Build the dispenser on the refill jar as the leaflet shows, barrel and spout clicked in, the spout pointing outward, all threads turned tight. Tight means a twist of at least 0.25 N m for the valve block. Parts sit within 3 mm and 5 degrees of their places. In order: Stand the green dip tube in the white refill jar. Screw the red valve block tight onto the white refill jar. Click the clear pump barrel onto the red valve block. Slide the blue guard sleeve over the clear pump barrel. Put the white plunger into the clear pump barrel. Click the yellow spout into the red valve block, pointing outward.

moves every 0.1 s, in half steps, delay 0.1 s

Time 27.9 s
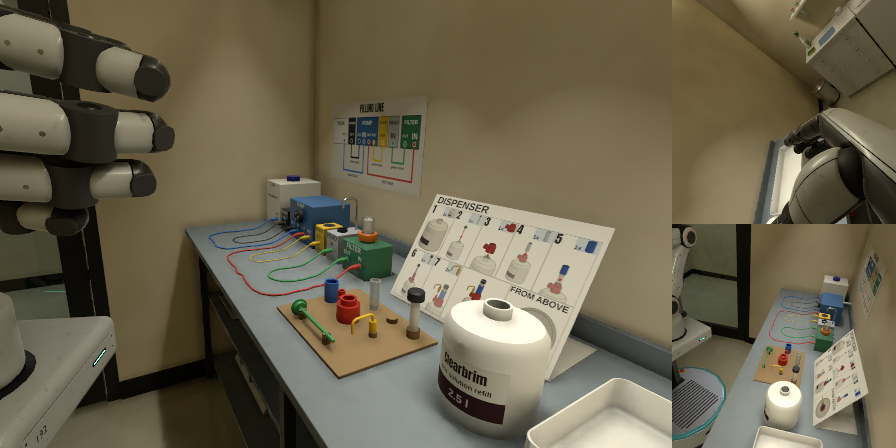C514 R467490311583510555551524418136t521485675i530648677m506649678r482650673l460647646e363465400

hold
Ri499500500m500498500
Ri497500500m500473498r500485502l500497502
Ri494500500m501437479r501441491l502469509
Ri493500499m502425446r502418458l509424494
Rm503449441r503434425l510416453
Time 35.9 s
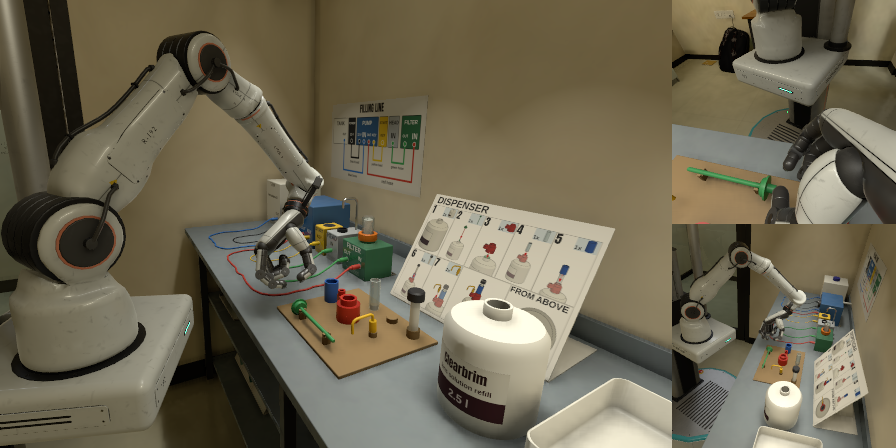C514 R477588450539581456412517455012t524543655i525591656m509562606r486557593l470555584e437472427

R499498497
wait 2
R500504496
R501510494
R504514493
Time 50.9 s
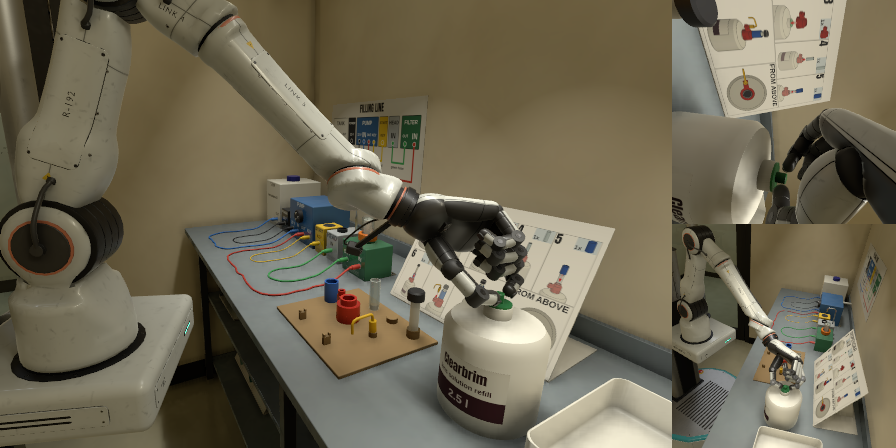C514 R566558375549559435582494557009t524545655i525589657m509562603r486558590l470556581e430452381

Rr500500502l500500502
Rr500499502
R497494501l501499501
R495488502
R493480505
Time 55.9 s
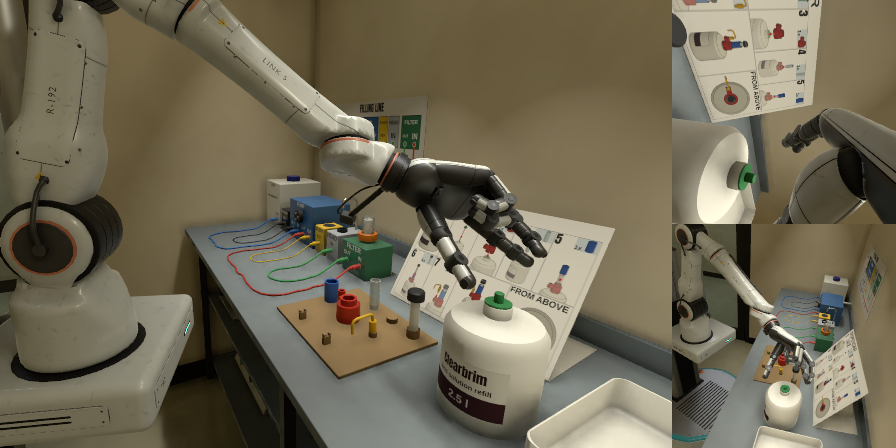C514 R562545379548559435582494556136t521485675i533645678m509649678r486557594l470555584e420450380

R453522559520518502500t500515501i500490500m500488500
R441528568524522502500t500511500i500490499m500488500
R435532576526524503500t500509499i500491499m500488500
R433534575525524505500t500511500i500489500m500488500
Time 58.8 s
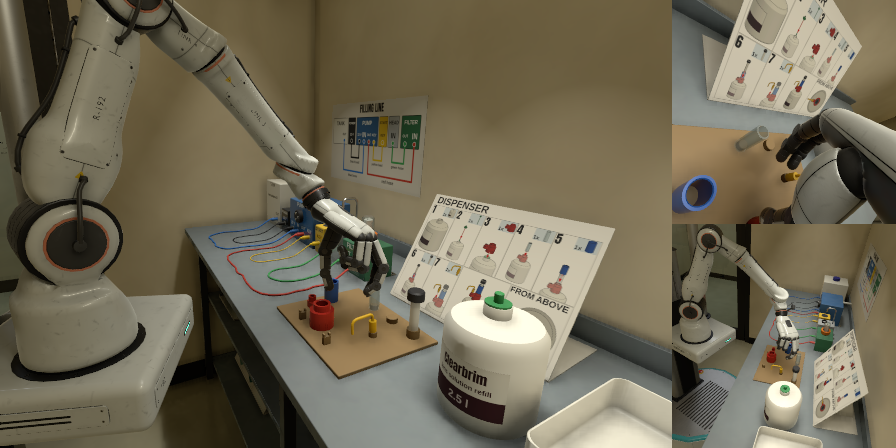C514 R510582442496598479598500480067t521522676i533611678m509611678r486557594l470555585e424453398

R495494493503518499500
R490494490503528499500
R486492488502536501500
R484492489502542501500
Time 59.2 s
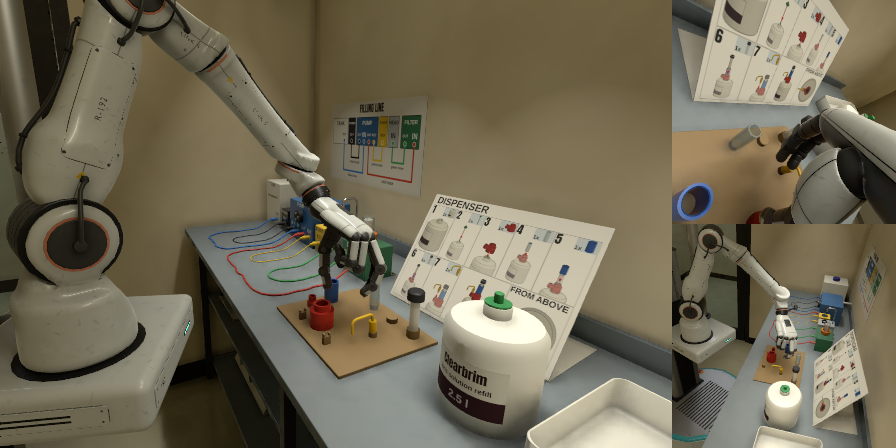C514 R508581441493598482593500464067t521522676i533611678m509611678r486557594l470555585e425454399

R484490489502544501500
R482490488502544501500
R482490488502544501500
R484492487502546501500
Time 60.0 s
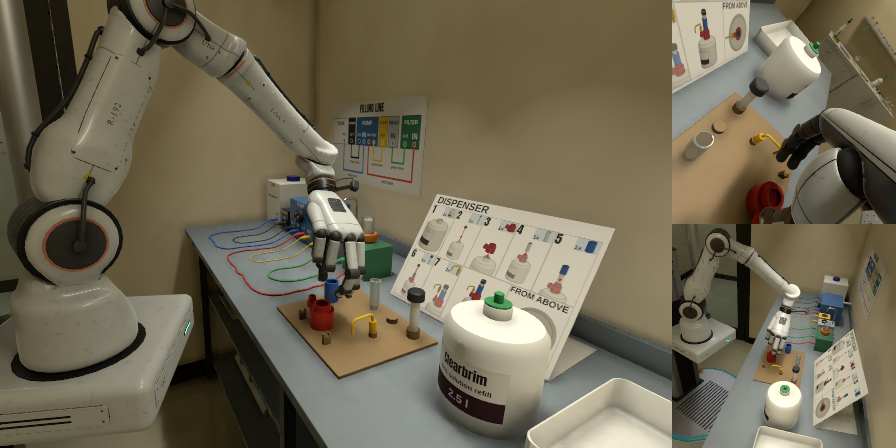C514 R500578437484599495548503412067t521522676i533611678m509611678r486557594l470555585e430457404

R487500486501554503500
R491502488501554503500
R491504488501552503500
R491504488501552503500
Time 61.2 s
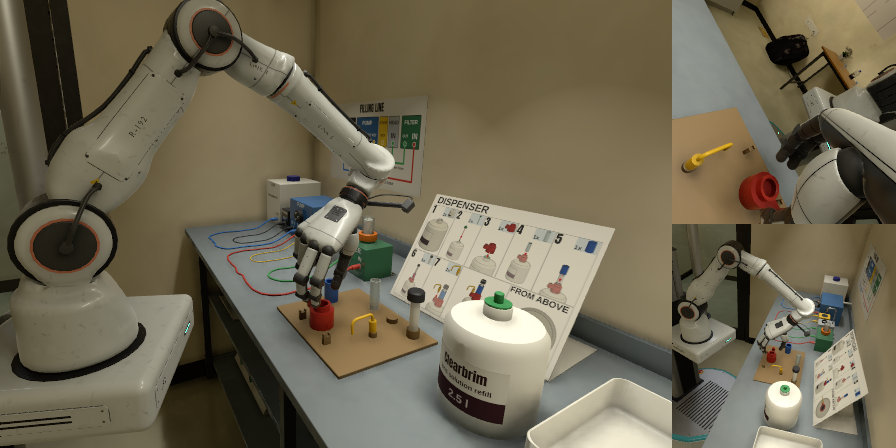C514 R496582434483598511443500418067t521522676i533611678m509611678r486557594l470555585e448465406

R499500497502502501500
R499498497
hold
hold
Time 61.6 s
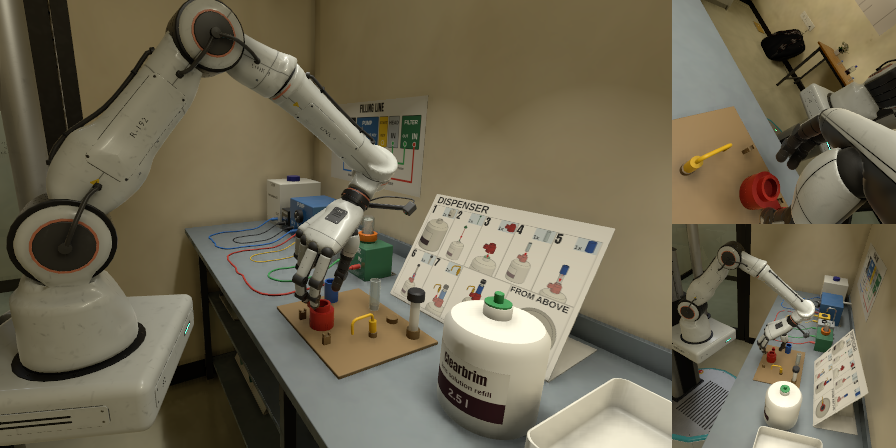C514 R496582434483598512441500419067t521522676i533611678m509611678r486557594l470555585e449466406

R498502499500496500500
R498506499500494500500
R498508499500494500500
R497508501500494500500
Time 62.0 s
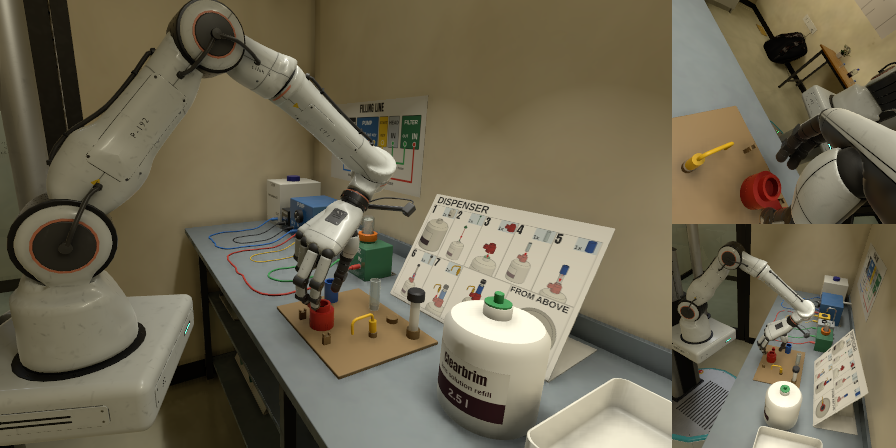C514 R496583434482598512444500417067t521522676i533611678m509611678r486557594l470555585e449466406

R497508501500492500500
R498508499501492498500
R498508499501492498500
R498508499500494500500
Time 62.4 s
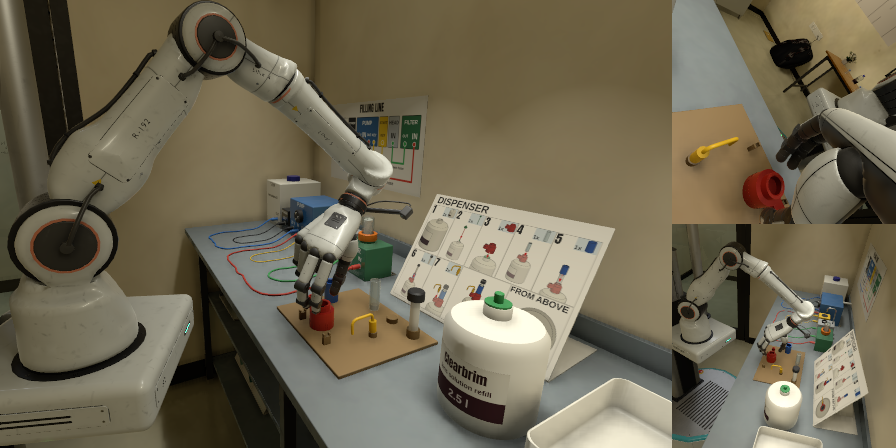C514 R496585434482598511449500414067t521522676i533611678m509611678r486557594l470555585e449467408

R498510499500494500500
R498510499500492500500
R497516501
R498524499
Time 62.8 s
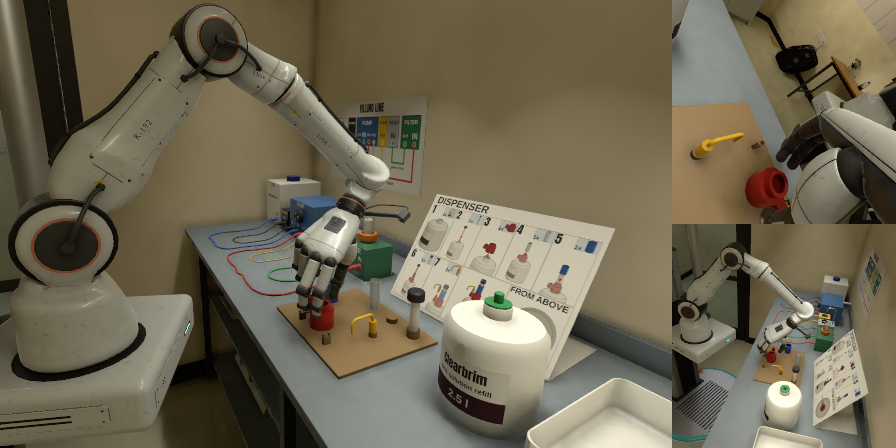C514 R496588435481598509453500412067t521522676i533611678m509611678r486557594l470555585e449467409

R498530499
R498530499
R498518499
hold
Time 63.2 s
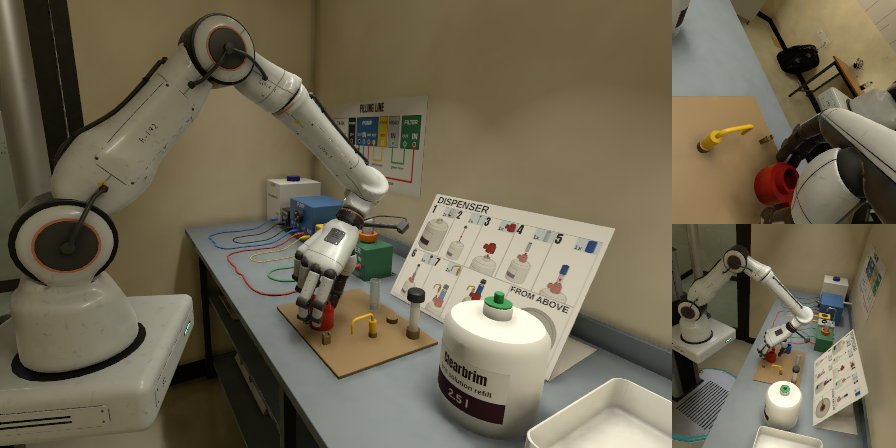C514 R496595435481598509453499412067t521522676i533611678m509611678r486557594l470555585e451470411

hold
R497498496t500503500i500497500m500498500
Rt500505500i500495500m500496500
Ri500495500m500496500
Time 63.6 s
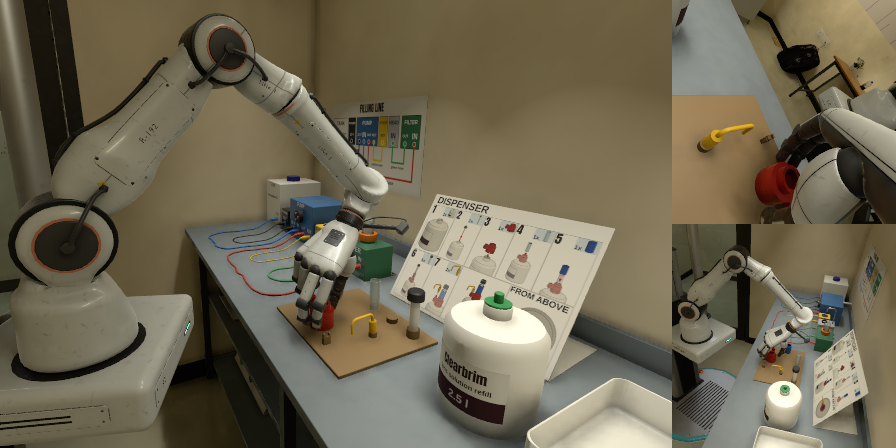C514 R495595435481598509453499412064t521524676i533609678m509610678r486557594l470555585e452470411

Rt500504500i500495500m500496500
Rt500503500i500495500m500496500
Rt500503500i500495500m500496500
Rt500503500i500495500m500496500
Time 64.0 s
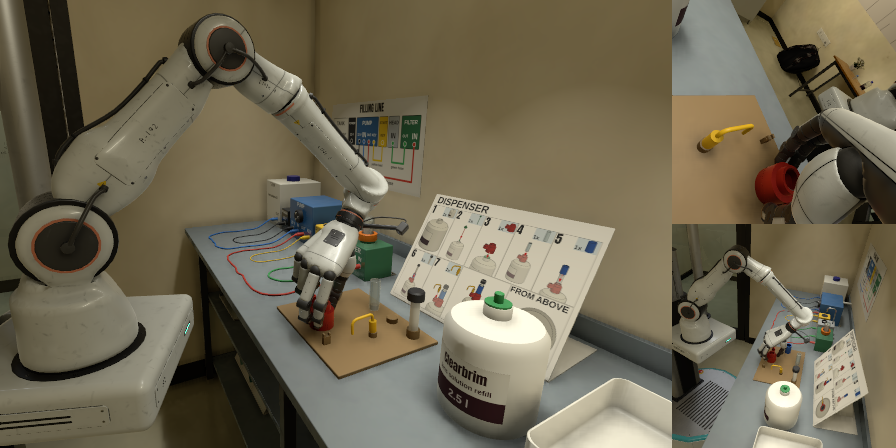C514 R495595435481598509453499412054t522529676i533602678m509604677r486557594l470555585e451470411

Rt500504500i500501500m500496500
Rm500496500
Rt500499500m500496500
Rt500504500i500496500m500499500r500500499l501500499
Rt501512498i500492499m500496499r500500496l501501497
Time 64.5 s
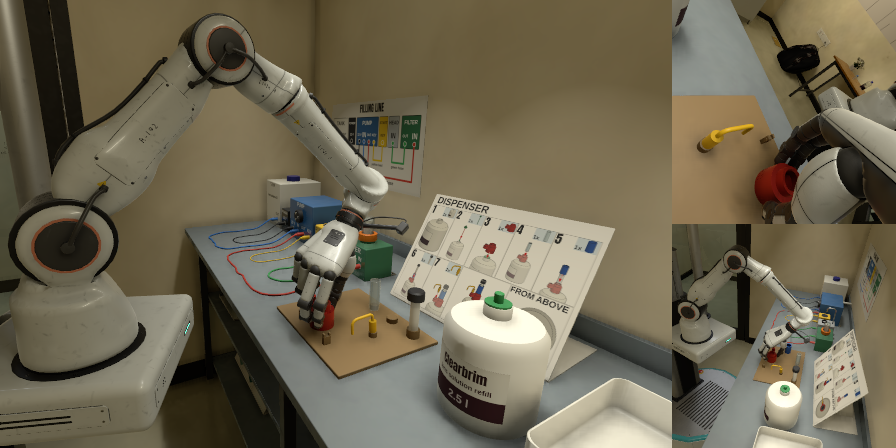C514 R495595435481598509453499412050t522530677i533603678m509600678r486557594l470555585e451470411

Rt501520496i499489498m500493497r500500496l501501496
Rt501520496m500492497r500500496l501501496
R499496497t501520496i499489498m500490497r500500496l501501496
R499488497r500500496
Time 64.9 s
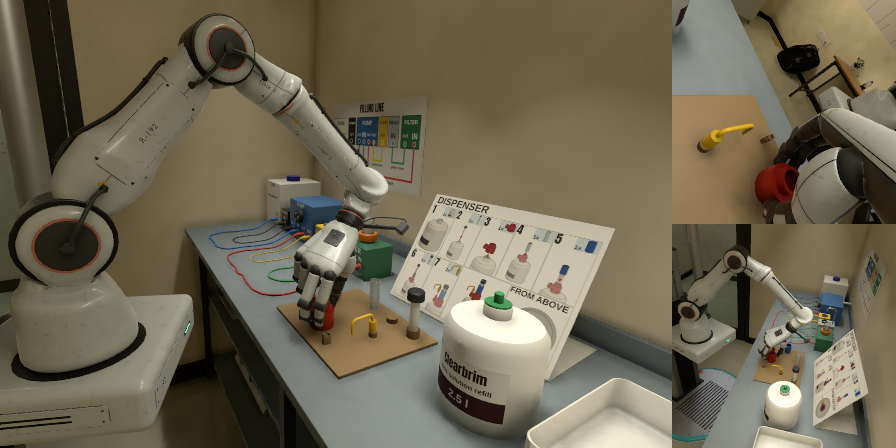C514 R495595435481598509453499412046t521533676i534599678m509600677r486557589l470556580e452470411

R498480499r500501496l500501497
R498472499r500501496l500500497
R499466497r500501496l500501497
R499458497
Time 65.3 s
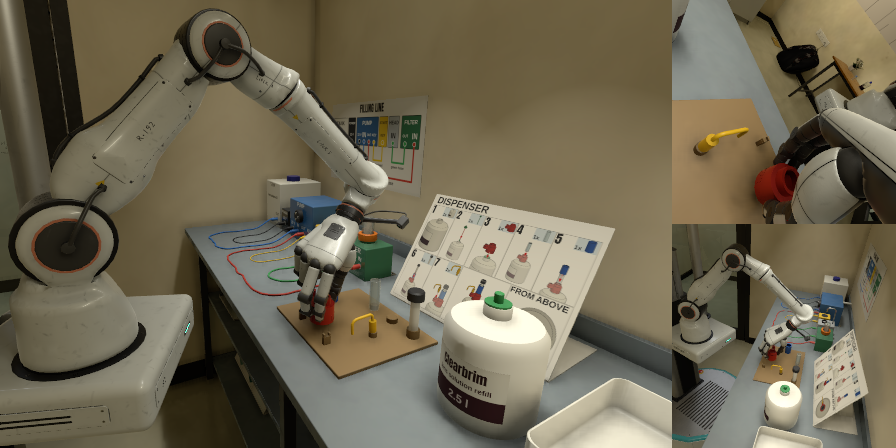C514 R496590435481598509453500412046t521532677i534599678m509599677r486558584l470557576e450469410

R498456499r499501497l500501497
R498470499
Rr499502498l500501498
hold
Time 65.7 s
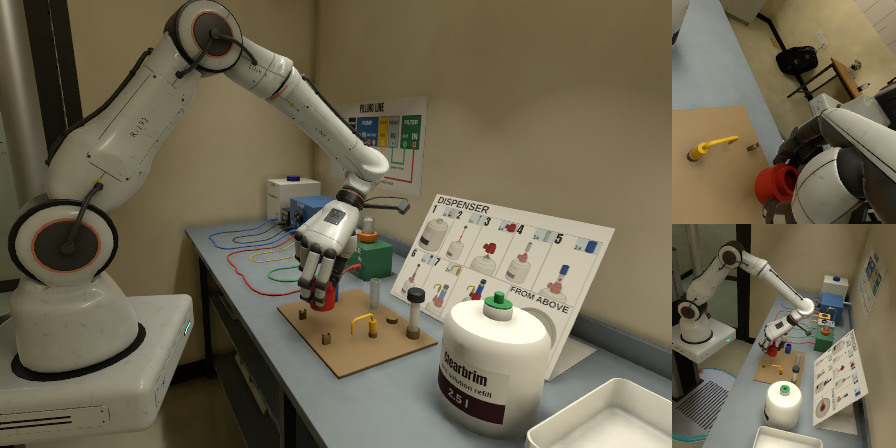C514 R496583435481598510453500412046t521532677i534599678m509599677r486559581l469559573e447466408

hold
R503488495500496500500t502521496r500502499
R509476489503488499500
R521464479503476499500
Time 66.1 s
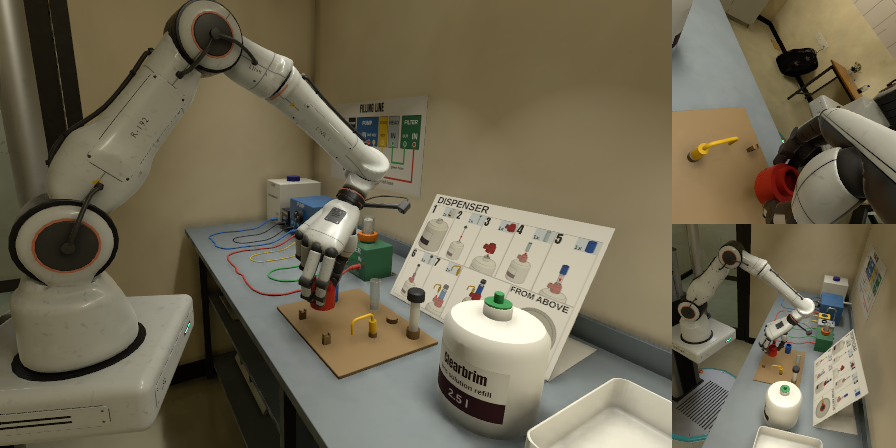C514 R496582434481598509455500410046t521532677i534599678m509599677r486561580l469559572e447466408

R531460469503468499500
R542460462503462499500
R547460457501456498500
R550458455502454497500
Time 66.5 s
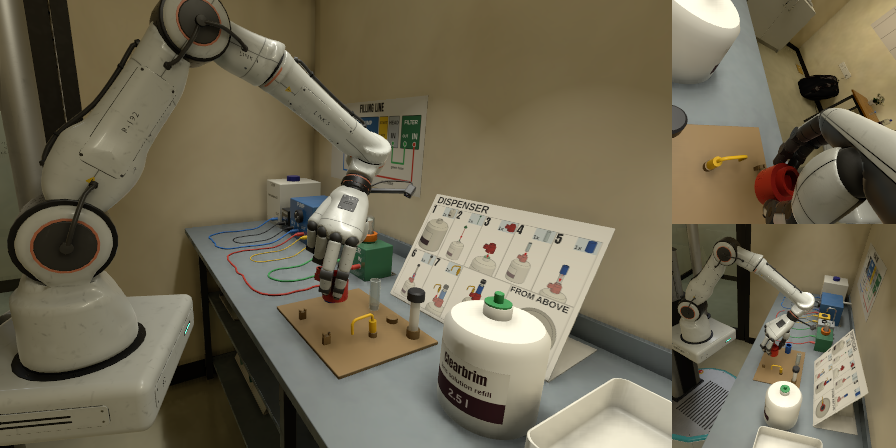C514 R504574428479598507480503402046t521532677i534599678m509600677r486561579l469559572e444463404

R553456454500456496500
R558454450499454497500
R561454449499454497500
R563454448499454497500
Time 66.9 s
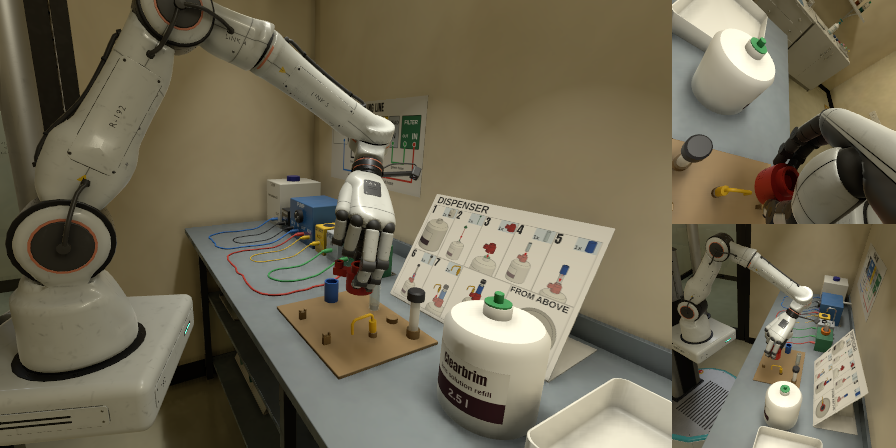C514 R516565417479598501514504401046t521532677i534599678m509600677r486561579l469559572e440459399

R563452448499454497500t503520495
R562452447499454497500
R562454447500456496500
R562458446500456496500
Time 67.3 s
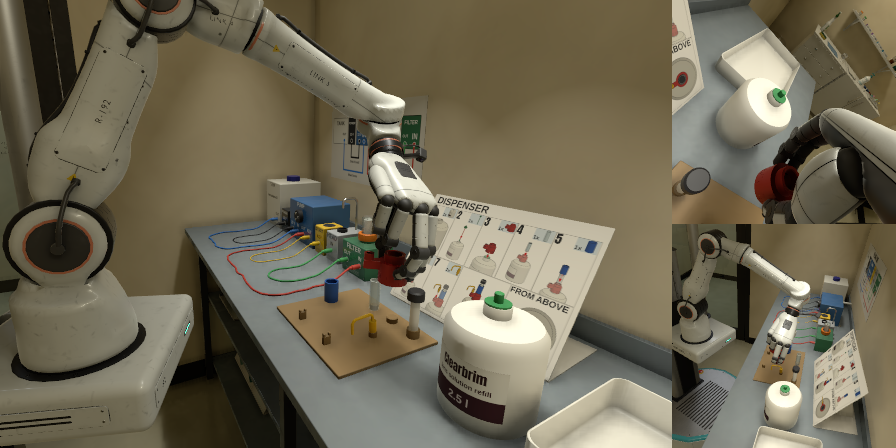C514 R530555406480598494547505412046t522532677i534599678m509599677r486561579l469559572e436456393

R560460446500456496500
R560464446500456496500
R559466448502456497500
R556470449500456496500
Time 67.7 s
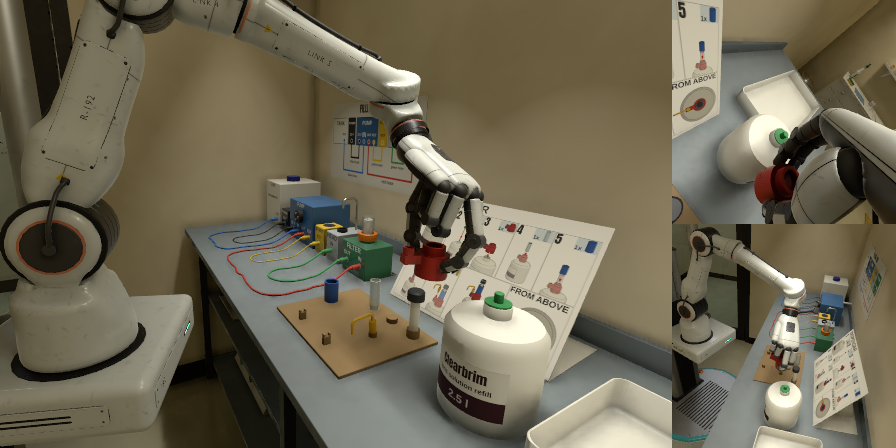C514 R544548395483598489573505432046t523532677i534599678m509599677r486561579l469559572e433454387

R556472449501456494500
R552478451499460493500
R551484453498462492500
R547494457498464492500
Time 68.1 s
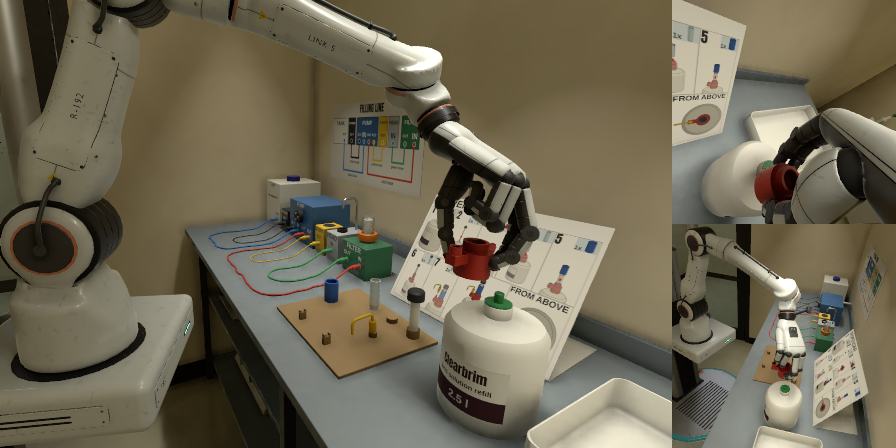C514 R556543384489598484591503459046t523532677i534599678m509599677r486561579l469559572e432453383

R538502464498470492500
R525508475499482493500
R511510488500492496500
R502506497
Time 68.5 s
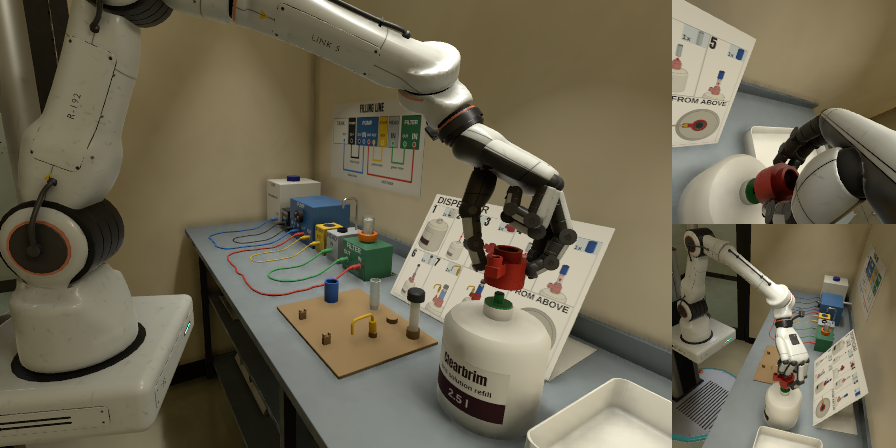C514 R564543378495598481597500476046t523532677i534599678m509599677r486561579l469559572e434454380

hold
hold
hold
R498498499
R498500499
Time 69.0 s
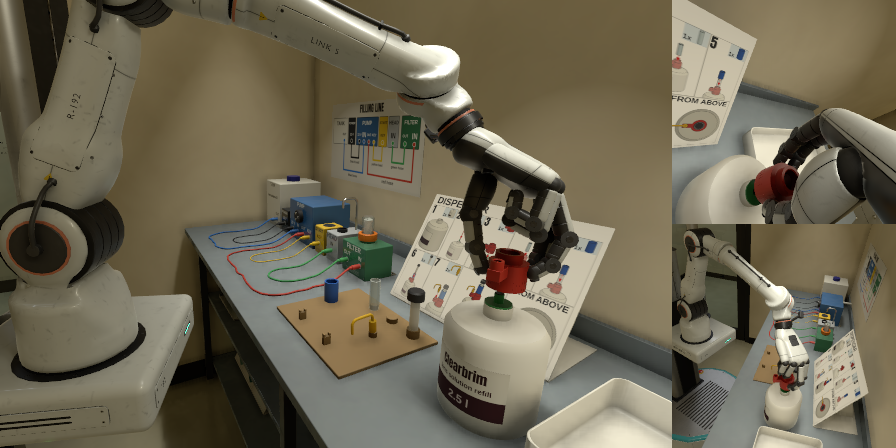C514 R564545377496598481597499477046t523532677i534599678m509599677r486561579l469559572e434454380

R496504500
R496508500
R496508500
R495508502
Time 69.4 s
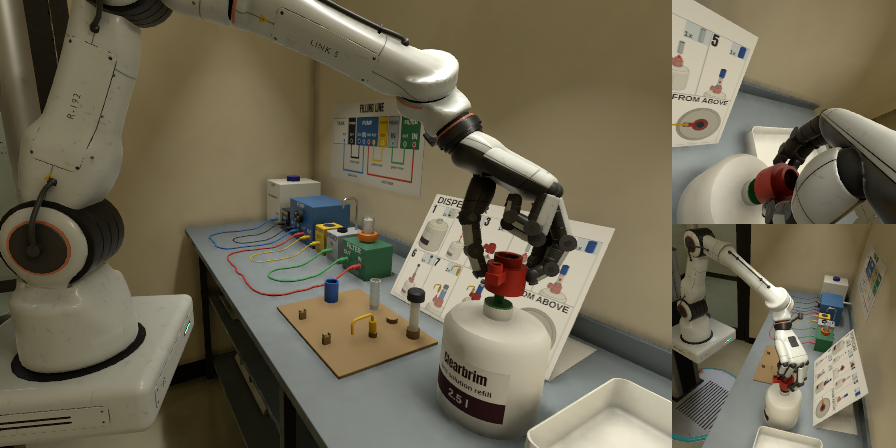C514 R564546377496598482597499477046t523532677i534599678m509599677r486561579l469559572e434454380

R496508503
R497508501
R496508500
R495508502
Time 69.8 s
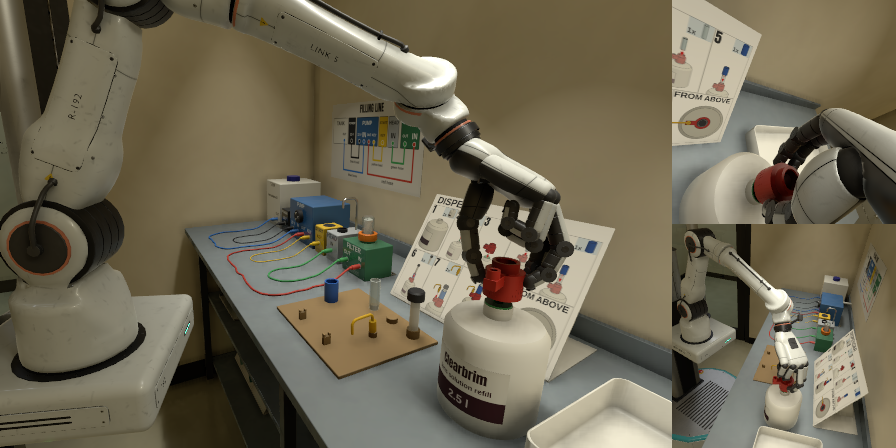C514 R564548378496598481597499477046t523532677i534599678m509599677r486561579l469559572e434454380

R496506503
R497506501
hold
R497502498
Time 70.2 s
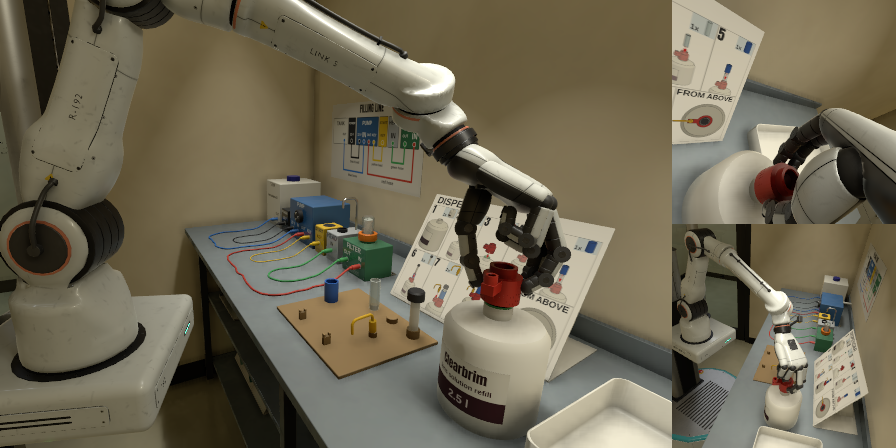C514 R563550378496598481597499477046t523532677i534599678m509599677r486561579l469559572e435454380

R498502499
R498504499t501520496
R498504499
R498504499
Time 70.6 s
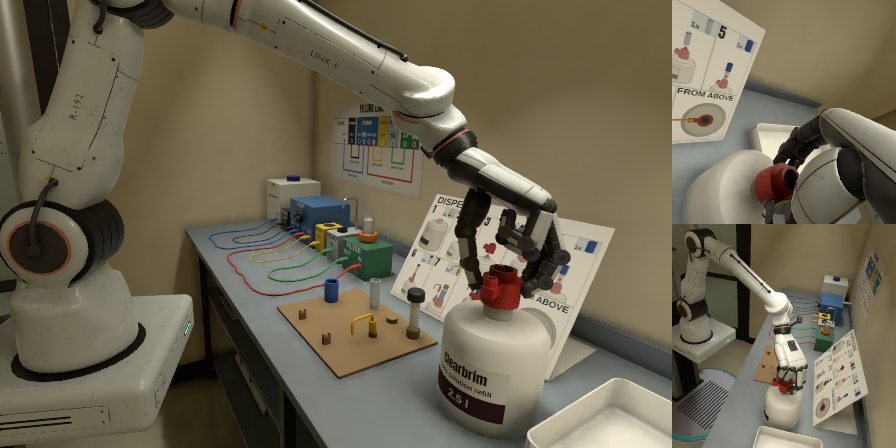C514 R563551378496598481597499477046t522532677i534599678m509599677r486561579l469559572e435454380

R498502499
R497502498
R497504498
R498504499
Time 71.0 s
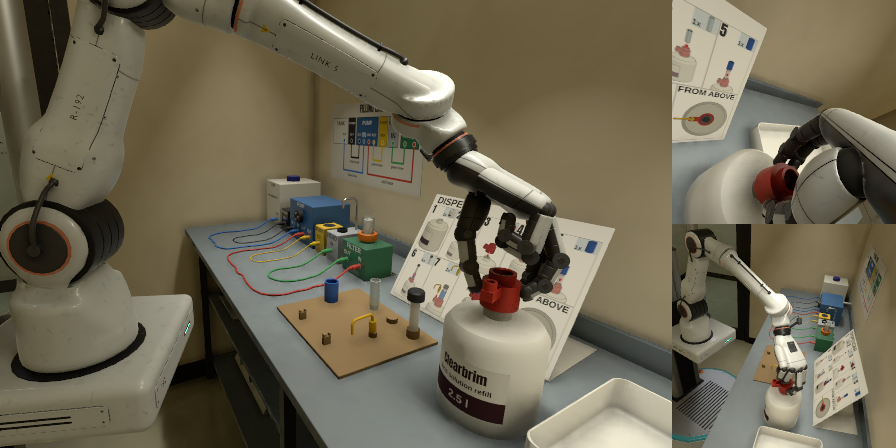C514 R563553378496598481597499477046t522532677i534599678m509599677r486561579l469559572e435454380

R497502501
R497502501
hold
hold
R498502499501514498500t502531492i498484496m499486496l500500501
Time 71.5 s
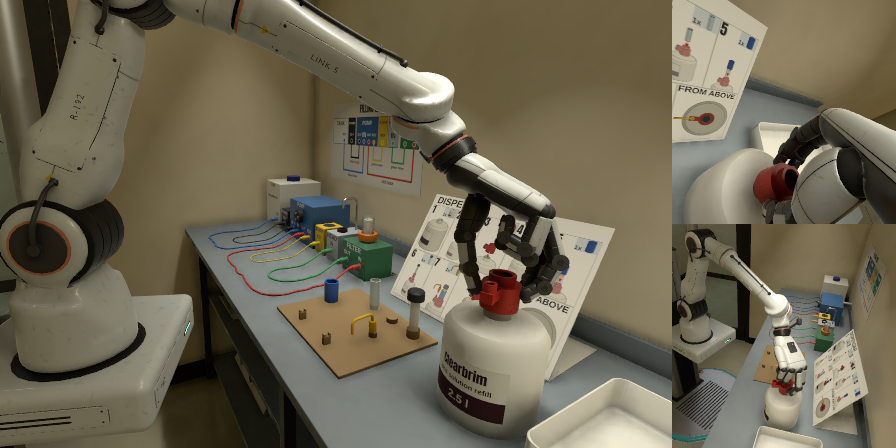C514 R563553378497598481597499476045t522532677i534599678m509599677r486561579l469559572e436454380

R500502500501530498500t503539488i497480494m499482494
R501500498500536500500
R501500498498538499500t505540487i497479494m499480493l501500500
R501500498498538499500
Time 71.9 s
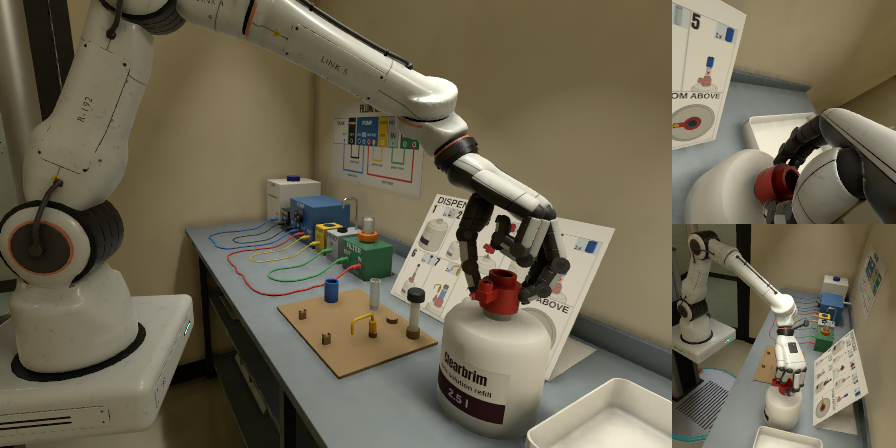C514 R563553378493598483590499457044t520533676i534598678m509599677r486561579l468559573e438455382

R501500498499538502500
R501500498499536502500
R501500498498534499500t504531491i498484496m500485495
R501500498498522499500t501511498i499495499m500495499
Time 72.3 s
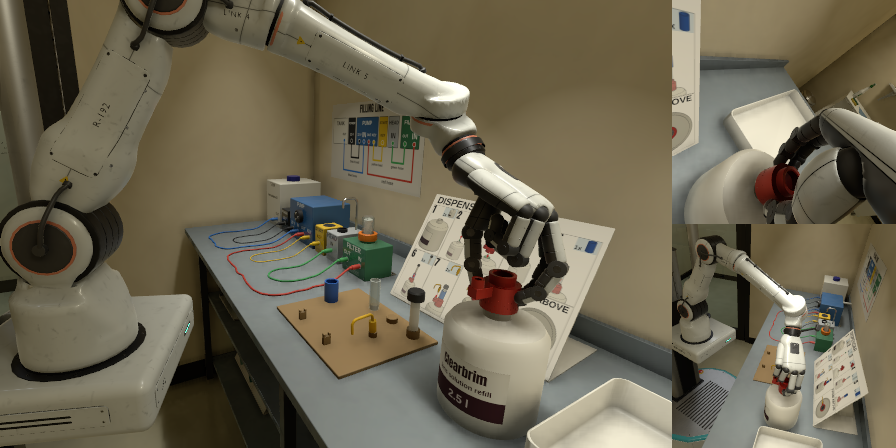C514 R564553378489598486575499434044t520533676i533598678m509599677r486561579l469560572e445459385

R501498498t500499500i500501500m500501500
R498496499i500502500
Rt501499500i500502500m500502500
Rt501499500i500502500m500502500
Rt501495500i500505500m500505500r500499502l500499502
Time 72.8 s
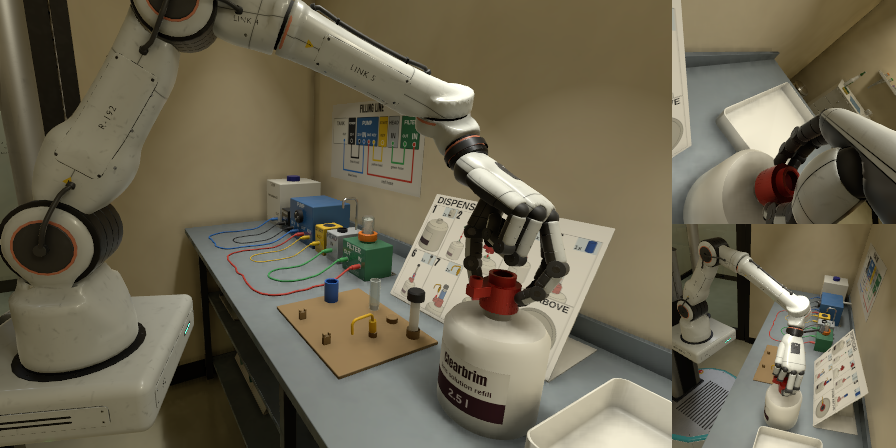C514 R564553378488598486570499429050t520530677i533601678m509601678r486561579l469560572e448460386

R498496499t501490500i500510500m500510500r500500505l500500504
R503494502t501487500i500515500m500515500r500499506l501497507
R525492512500492500500i500511500m500510500r500499504l502496506
R548492520502482501500r500496506l501498506
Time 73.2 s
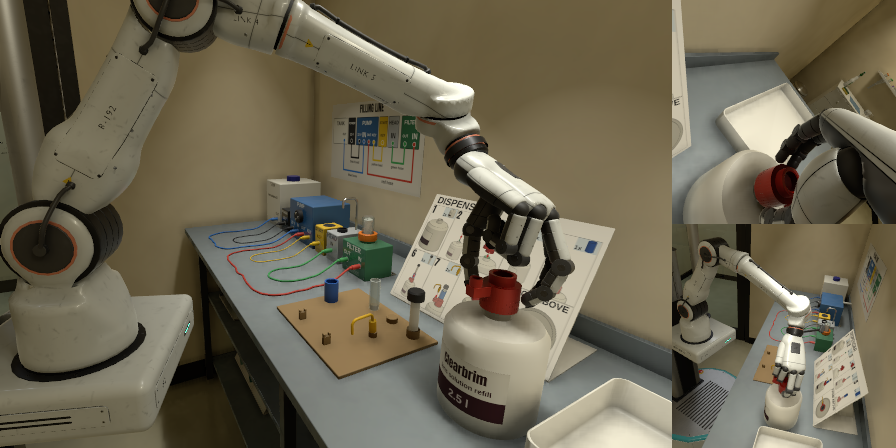C514 R564553378488598486570498429071t521520677i533612678m509613678r486561584l469558577e448460386

R559490517503478499500i500501500r500497505l501499504
R558488507502478497500r500498505
R557486493502478497500r500500503l500500502
R553486479502478497500r500500503
